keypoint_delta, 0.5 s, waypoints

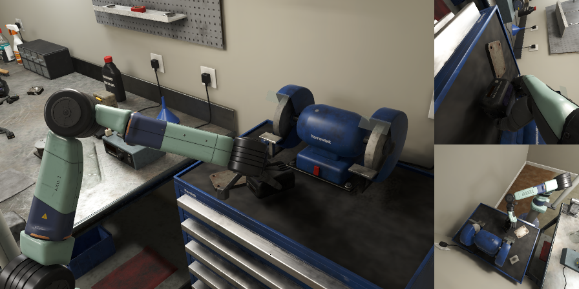R 87 619 859, 58 76 28, -44 0 90, 68, tips 16 5 124, 21 89 125, 4 89 125, -12 84 122, -28 85 109. Camera 679, -4 51 86, 100 8 0

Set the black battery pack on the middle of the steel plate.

R394499586490500482529499465t498534494i500481499m500488499r500494500l500500500
